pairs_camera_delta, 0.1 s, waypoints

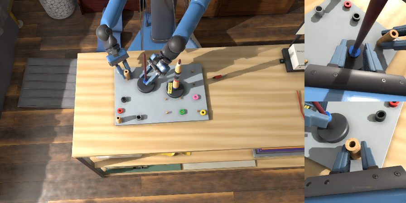R -124 -130 1394, 43 83 36, -83 51 -20, 27. L -30 -105 1349, -62 65 44, -58 -76 31, 37. Base. Camera 1290, 0 -37 -93

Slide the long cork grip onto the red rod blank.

R: position x=+0 y=-11 z=-28 grip=-26 | L: position x=+20 y=-9 z=+4 rotation rx=+0.0 ry=+0.4 rz=+0.4 | base forward=+0 left=+0 turn_left=+0.0
